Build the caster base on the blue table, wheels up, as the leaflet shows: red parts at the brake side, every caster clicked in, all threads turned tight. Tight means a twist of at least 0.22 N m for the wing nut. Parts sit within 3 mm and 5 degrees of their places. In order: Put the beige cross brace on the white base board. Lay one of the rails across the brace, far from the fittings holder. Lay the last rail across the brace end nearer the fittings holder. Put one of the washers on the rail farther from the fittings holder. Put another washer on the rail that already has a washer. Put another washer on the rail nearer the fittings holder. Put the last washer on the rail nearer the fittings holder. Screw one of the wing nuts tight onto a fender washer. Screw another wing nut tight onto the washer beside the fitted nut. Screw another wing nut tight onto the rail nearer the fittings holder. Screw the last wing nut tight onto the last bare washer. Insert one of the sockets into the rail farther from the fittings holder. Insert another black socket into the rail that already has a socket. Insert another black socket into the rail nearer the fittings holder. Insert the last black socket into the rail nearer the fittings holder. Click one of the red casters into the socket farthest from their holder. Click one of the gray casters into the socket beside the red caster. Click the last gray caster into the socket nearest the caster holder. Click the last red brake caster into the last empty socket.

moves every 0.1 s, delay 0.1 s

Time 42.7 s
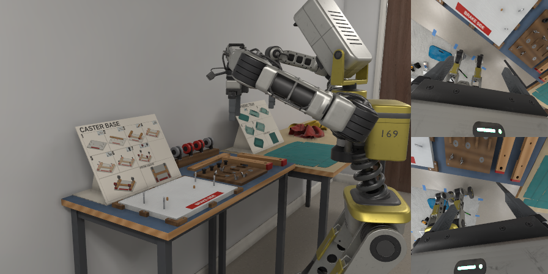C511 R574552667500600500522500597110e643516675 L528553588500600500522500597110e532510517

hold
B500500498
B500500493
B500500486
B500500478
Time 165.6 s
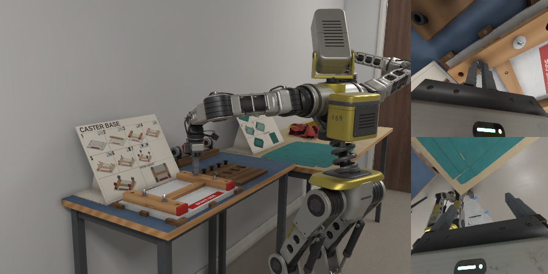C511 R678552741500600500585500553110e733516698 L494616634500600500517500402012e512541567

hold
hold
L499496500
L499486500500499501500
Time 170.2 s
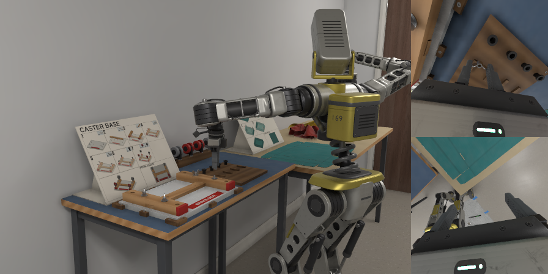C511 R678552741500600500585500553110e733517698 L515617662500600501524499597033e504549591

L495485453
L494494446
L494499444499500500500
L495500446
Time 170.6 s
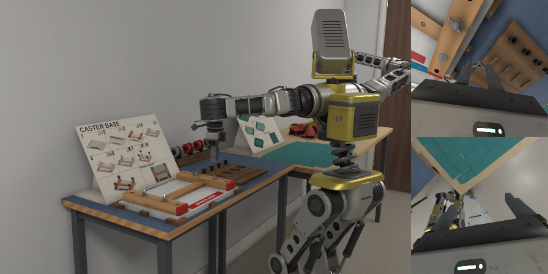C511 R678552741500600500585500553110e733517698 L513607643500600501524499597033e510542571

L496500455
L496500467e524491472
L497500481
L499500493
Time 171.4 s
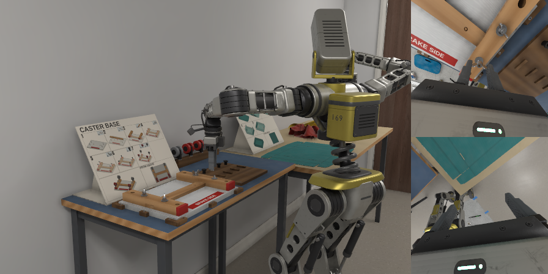C511 R678552741500600500585500553110e733517698 L510607622500600500524500597033e524536553

L507517498
L506517499500504501500
L502513500500509501500
L500508500500519500500
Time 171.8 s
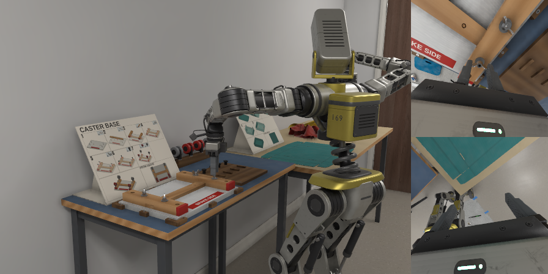C511 R678552741500600500585500553110e733517698 L512613621499600500528500596033e523535553

L500503500500531500500
L500502500500543500500
L500502500500551500500
L500502500500556500500e500502501
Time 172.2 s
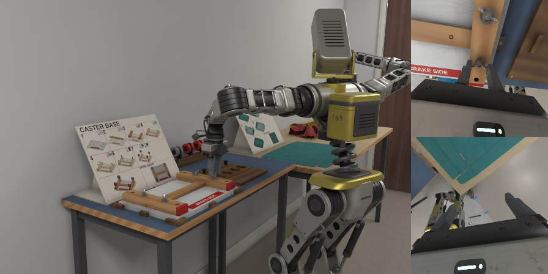C511 R678552741500600500585500553110e733516698 L512614621499600500571500570033e523535554

L499502500500557500500
L499502500500557500500
L499502500499557500500
L499502500499554500500
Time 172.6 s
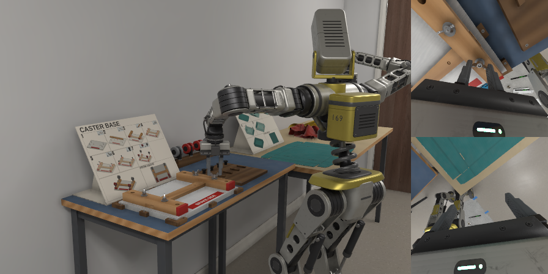C511 R678553741500600500585500553110e733517698 L512614621500600501600500494033e523535554

L499501500500548500500e500502500
L500501500500537500500
L500501500500525500500
L500501500500513500500
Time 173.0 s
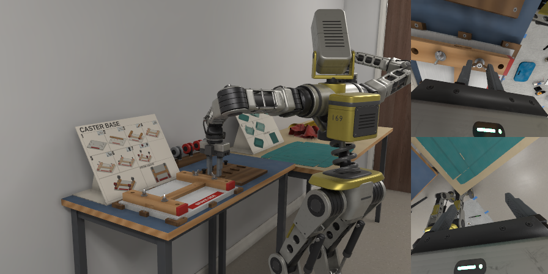C511 R678553741500600500585500553110e733517698 L512614621500600500580500440033e523535554

hold
hold
L499501500500500500511
hold
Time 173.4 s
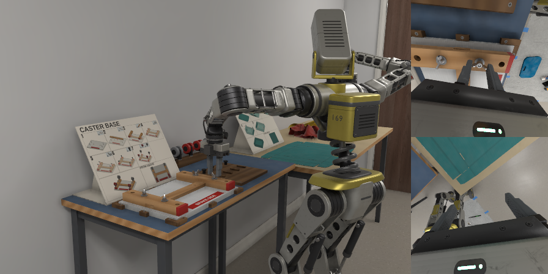C511 R678552741500600500585500553110e733517698 L512614621500600500572500431033e523534554

hold
hold
L502500501
L509501507
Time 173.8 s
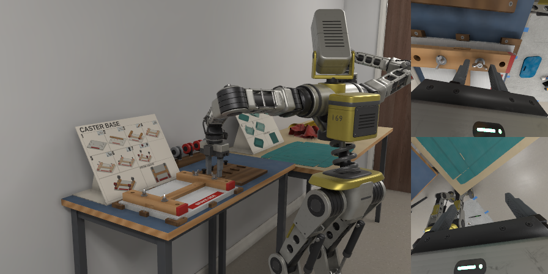C511 R678552741500600500585500553110e733517698 L512614621500600500572500431044e523535554

L516502512
L517502504500499500500
L517501491
L517500484500499500500
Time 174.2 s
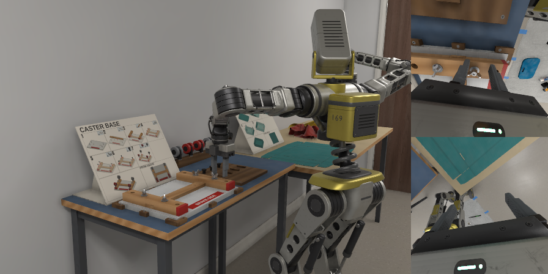C511 R678553741500600500585500553110e733517698 L518615623500600500573500431044e521535556

L515500484500498500500
L504500483
L492500482500498500500e516494487
L485500481
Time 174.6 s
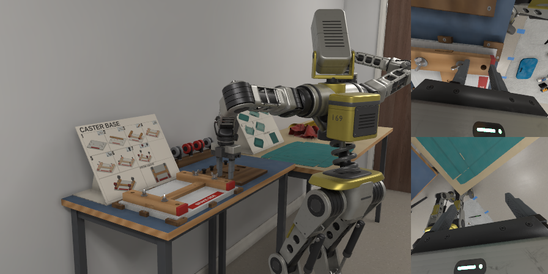C511 R678552741500600500585500553110e733517698 L522615616500600500574500433044e527531551

L481500484499498500500
L477500497499498500500
L477500514500498500500
L490500522
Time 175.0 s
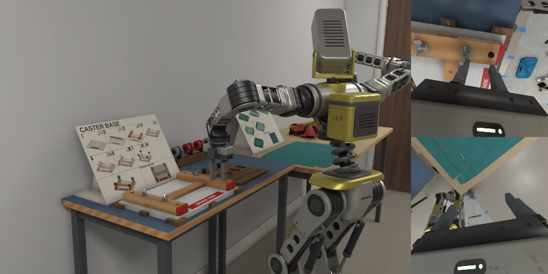C511 R678552741500600500585500553110e733517698 L514615613501600500576500435043e530530548

L504500522500498501500
L515500521500498500500
L519500518
L524501504501499500500
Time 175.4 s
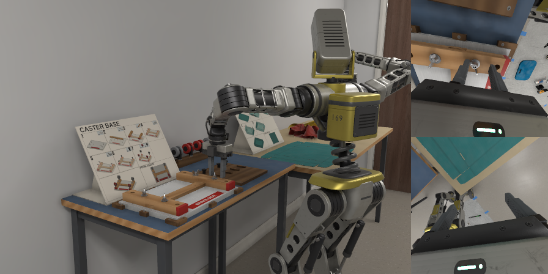C511 R678552741500600500585500553110e733517698 L516615622500600500578500437044e523534554

L523501488500498500500
L512500479
L497500478500499499500e519492485
L487500479500498500500e519494484
